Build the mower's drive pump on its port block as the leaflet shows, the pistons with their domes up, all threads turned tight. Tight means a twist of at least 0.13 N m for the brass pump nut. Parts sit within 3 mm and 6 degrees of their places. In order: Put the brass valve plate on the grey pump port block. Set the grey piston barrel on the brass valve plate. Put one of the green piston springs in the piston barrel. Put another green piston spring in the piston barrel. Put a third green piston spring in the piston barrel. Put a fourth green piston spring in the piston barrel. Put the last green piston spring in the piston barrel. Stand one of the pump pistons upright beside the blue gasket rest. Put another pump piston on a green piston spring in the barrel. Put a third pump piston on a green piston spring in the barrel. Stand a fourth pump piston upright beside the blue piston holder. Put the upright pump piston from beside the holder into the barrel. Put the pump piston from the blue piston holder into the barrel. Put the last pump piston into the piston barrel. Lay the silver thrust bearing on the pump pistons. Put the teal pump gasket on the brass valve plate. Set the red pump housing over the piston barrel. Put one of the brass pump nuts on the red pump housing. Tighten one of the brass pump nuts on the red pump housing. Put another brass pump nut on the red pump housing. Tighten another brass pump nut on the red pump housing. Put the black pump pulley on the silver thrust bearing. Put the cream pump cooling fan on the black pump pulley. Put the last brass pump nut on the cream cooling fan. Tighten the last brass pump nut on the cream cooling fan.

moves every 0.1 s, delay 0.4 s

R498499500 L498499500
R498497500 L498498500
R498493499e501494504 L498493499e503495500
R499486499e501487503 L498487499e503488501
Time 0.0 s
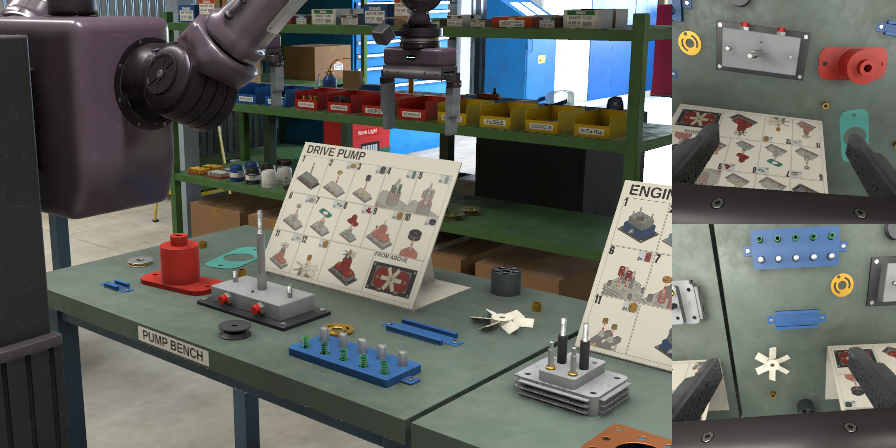C513 R533551627500600500425500566110e503473558 L462547701500600500425500566110e386471687

R498480500e501481504 L498481500e503482500
R498476500e500479504 L498477500e503480499
R498474500e499477505 L498474500e503479498
R498476500e499478504 L498476499e503479499
R498477499e500479504 L498478499e503480499
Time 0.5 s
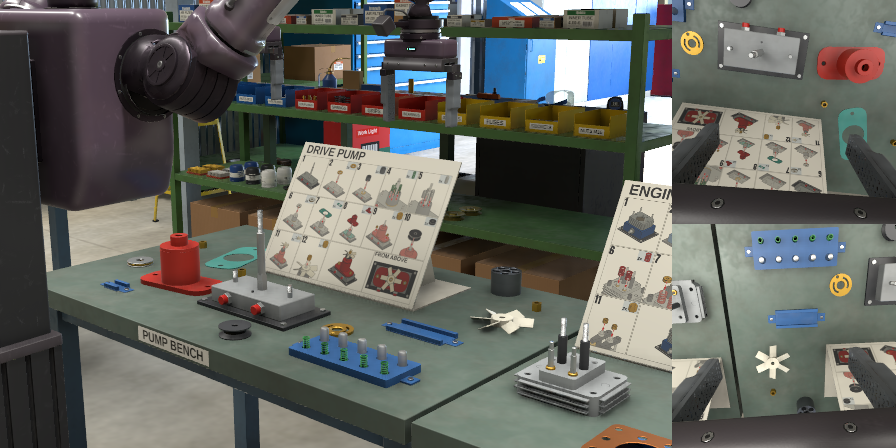C513 R533545627500600500425500566110e503468558 L462542701500600500425500566110e387466687

R498480499e501480504 L499480499e503481500
R498480500e501480504 L499480500e503481500
R498480500e501480504 L498480500e503481500
R498479500e501480504 L498479500e503481500
R498478500e500479504 L498478500e503481500
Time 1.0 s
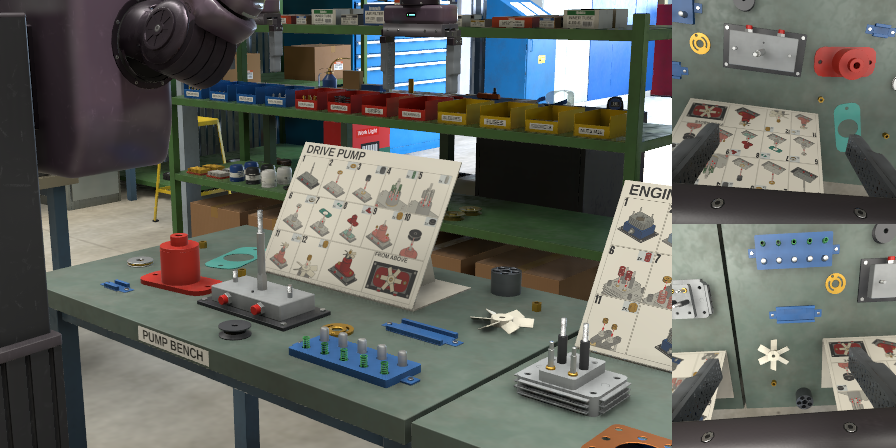C513 R533532627500600500425500566110e502456558 L462529701500600500425500566110e387454687

R498478499e500479504 L498479499e503481500
R498479499e501480504 L498481499e503481500
R498480500e501480504 L498480500e503481500
R499479500e501480504 L498479500e503481500
R498481500e502481504 L498481500e503482501
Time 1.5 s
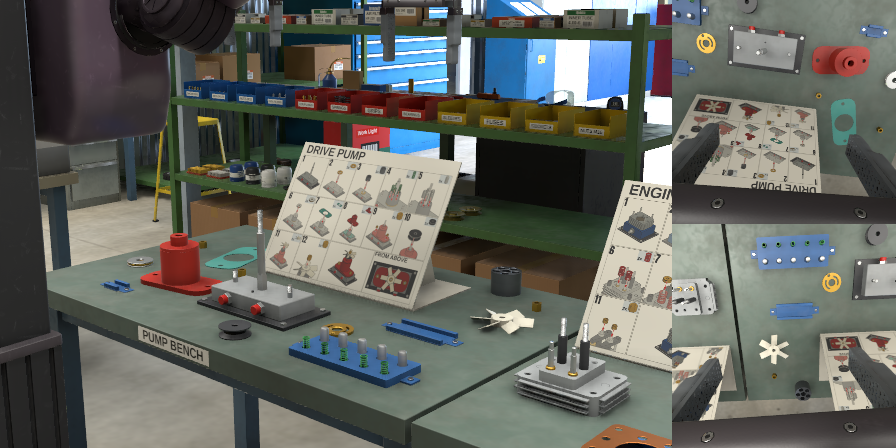C513 R533521627500600500425500566110e502445558 L462518701500600500425500566110e387443687

R498486500e503483503 L498486500e502484503
R498493499e502490503 L498493499e503491502
hold
L498500500
hold
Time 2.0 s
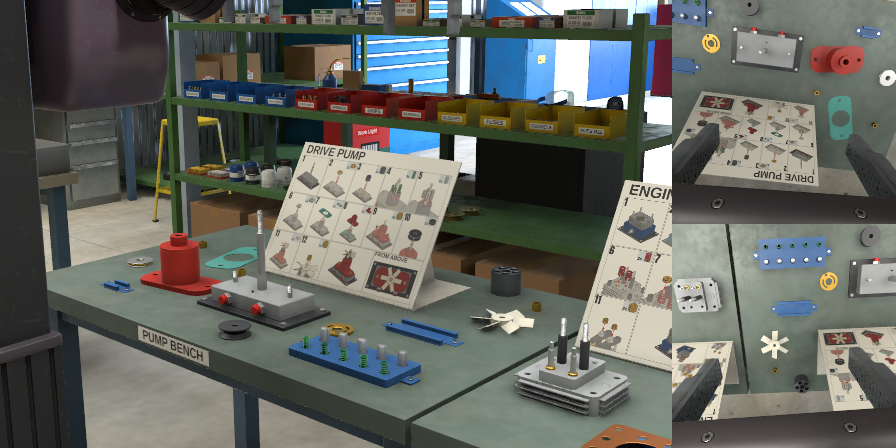C513 R533511627500600500425500566110e503434558 L462508701500600500425500566110e387432687

R498498500
hold
B502500503
B508500509
B517500518
B525501527
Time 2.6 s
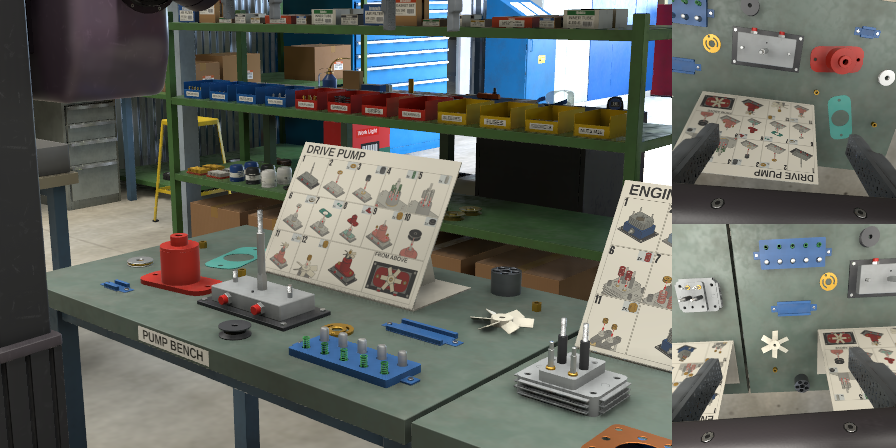C513 R534511627500600500425500566110e503434557 L463507701500600500425500566110e387431687

B532501535
B537501540
B541502545
B543502548
B543502549
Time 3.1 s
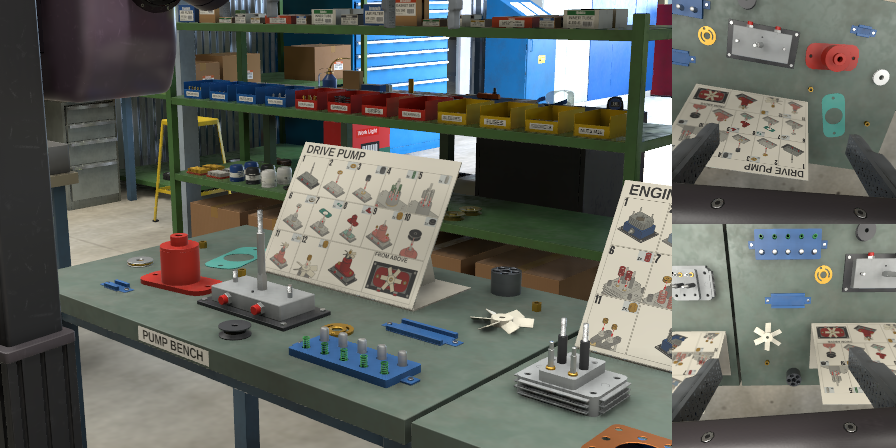C513 R536511641500600500421500561110e511434575 L460507711500600500421500561110e386432694

B543502548
B541502545
B537502541
B531501535
B524500527
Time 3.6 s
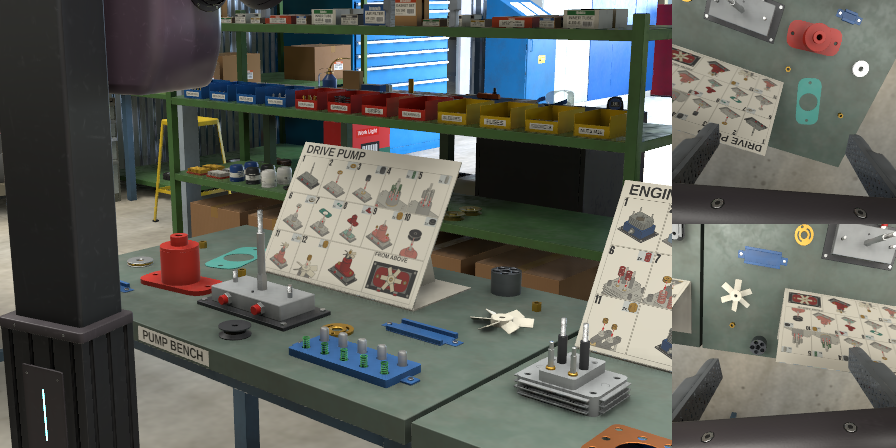C513 R538511685500600500411500546110e526434614 L452507740500600500411500546110e380431710

B517500519
B509500510
hold
hold
hold
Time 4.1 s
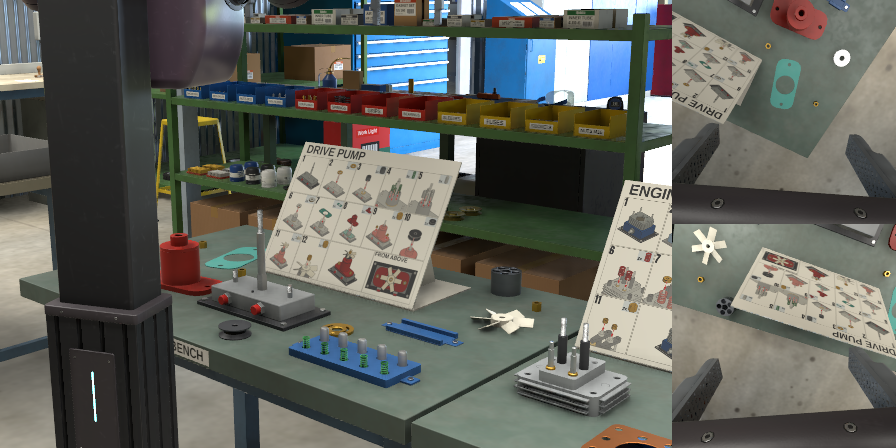C513 R535511718500600499406500533110e532434641 L442508760500600500406500534110e375431719

hold
hold
hold
hold
hold
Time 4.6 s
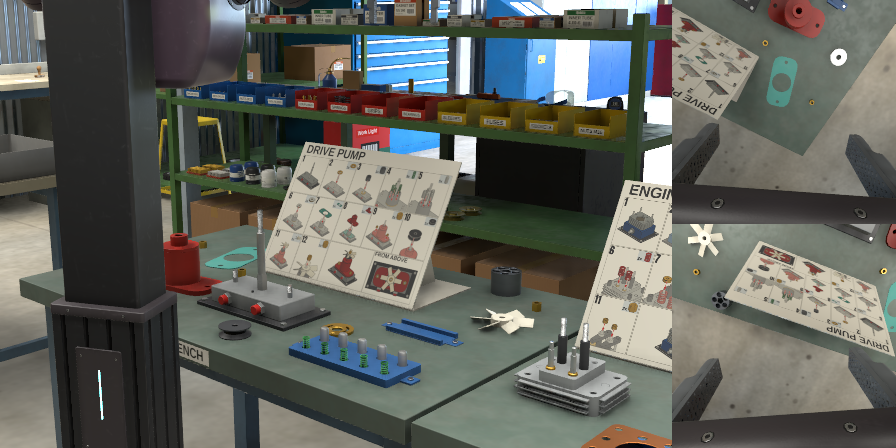C513 R535511718500600500405500532110e532434643 L441507760500600500405500533110e376431720

hold
hold
R504501496500502500461
R512504493500504500500
R524507485501507501500e504502489
